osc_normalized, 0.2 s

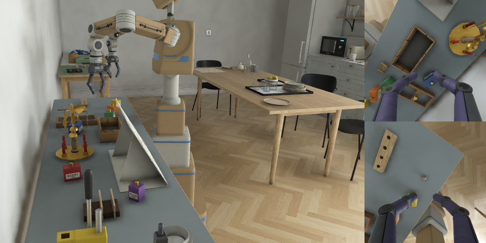R 420 -362 210, -1 0 -100, -74 -67 1, 32, tips 0 -25 146, 0 24 147. L 401 365 262, 0 0 -100, 61 79 0, 32, tips 0 25 146, 0 -24 147. Base. Camera 63 2071 653, -6 -95 -31, -100 6 3

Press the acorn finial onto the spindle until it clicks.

[0.003, -0.003, -0.273, 0.002, -0.002, 0.037, 0.50, 0.000, 0.000, 0.000, 0.000, 0.000, 0.000, 0.000, 0.000, 0.000, 0.000, 0.000, 0.000, 0.49, 0.000, 0.000, 0.000, 0.000, 0.000, 0.000, 0.000, 0.000, 0.000]
